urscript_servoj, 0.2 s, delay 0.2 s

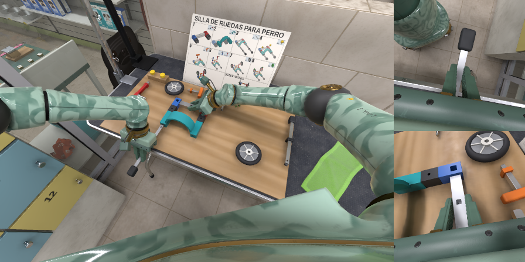R joints 67 29 -95 63 -68 20 -57, 617 -104 28, 45 62 -64, 81 -59 0, 22. L joints 89 15 -123 81 124 -86 53, 413 134 28, -29 21 -93, 58 82 0, 11. Torso joints 348. Base. Head -13 57. Camera 131 -16 590, 52 -12 -84, -22 -97 0
servoj([1.1684, 0.5079, -1.6500, 1.0949, -1.1797, 0.3458, -0.9962]) # right
rq_move(205) # right
servoj([1.5533, 0.2629, -2.1476, 1.4189, 2.1707, -1.4994, 0.9311]) # left
rq_move(230) # left
set_torso([0.348])
set_base([0.000, 0.000, 0.0000])
set_head([-0.2246, 1.0022])

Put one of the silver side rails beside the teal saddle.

servoj([1.1700, 0.5085, -1.6522, 1.0965, -1.1807, 0.3446, -0.9928]) # right
rq_move(254) # right
servoj([1.5463, 0.2422, -2.1383, 1.3734, 2.1874, -1.5143, 0.9133]) # left
rq_move(255) # left
set_base([0.000, 0.000, 0.0002])
